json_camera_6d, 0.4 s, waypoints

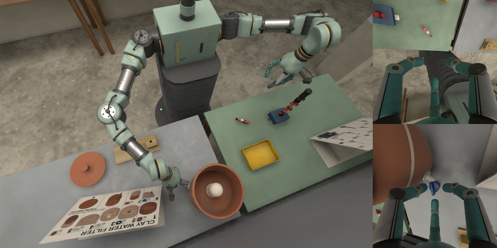R -34 280 844, 33 47 82, -88 -15 44, 37, tips 0 -26 147, 22 13 147, -23 13 147. L 387 -193 779, -28 40 87, -50 71 -49, 52, tips 0 34 147, 29 -17 147, -29 -17 146. Base. Camera 1008, 3 -39 -92
{"right": {"position": [-0.034, 0.280, 0.844], "rotation": [-0.330, 0.871, -0.363, -0.884, -0.150, 0.442], "gripper": 0.037, "thumb": [0.000, -0.026, 0.147], "index": [0.022, 0.013, 0.147], "middle": [-0.023, 0.013, 0.147]}, "left": {"position": [0.387, -0.193, 0.779], "rotation": [0.819, 0.574, -0.006, -0.502, 0.712, -0.490], "gripper": 0.052, "thumb": [0.000, 0.034, 0.147], "index": [0.029, -0.017, 0.147], "middle": [-0.029, -0.017, 0.146]}, "base": [0.000, 0.000, 0.000]}

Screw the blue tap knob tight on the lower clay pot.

{"right": {"position": [-0.026, 0.292, 0.865], "rotation": [-0.110, 0.885, -0.453, -0.934, 0.063, 0.351], "gripper": 0.035, "thumb": [0.000, -0.024, 0.147], "index": [0.021, 0.012, 0.147], "middle": [-0.021, 0.012, 0.147]}, "left": {"position": [0.387, -0.193, 0.779], "rotation": [0.819, 0.573, -0.006, -0.503, 0.713, -0.490], "gripper": 0.052, "thumb": [0.000, 0.034, 0.146], "index": [0.030, -0.017, 0.147], "middle": [-0.029, -0.017, 0.146]}, "base": [0.000, 0.000, 0.000]}
